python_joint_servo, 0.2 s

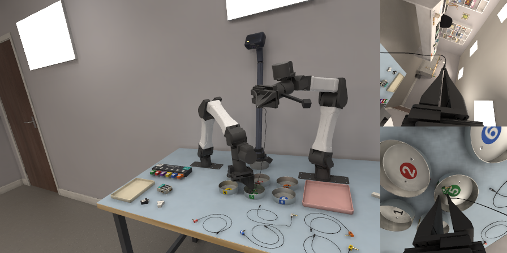R joints 52 22 100 54 90 104, 262 28 825, 4 4 -100, 78 62 6, 16. L joints 32 -20 98 19 91 -84, 424 126 1221, 85 -51 -14, 17 2 99, 4. Camera 1146 305 1361, -82 -52 -24, -50 86 -14
right.servo_j([0.911, 0.388, 1.749, 0.950, 1.579, 1.813])
right.gripper.move(0.016)
left.servo_j([0.561, -0.343, 1.719, 0.334, 1.587, -1.466])
left.gripper.move(0.004)

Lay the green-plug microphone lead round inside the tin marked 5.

right.servo_j([0.849, 0.285, 1.741, 1.027, 1.579, 1.702])
left.servo_j([0.561, -0.344, 1.719, 0.334, 1.587, -1.466])
left.gripper.move(0.001)
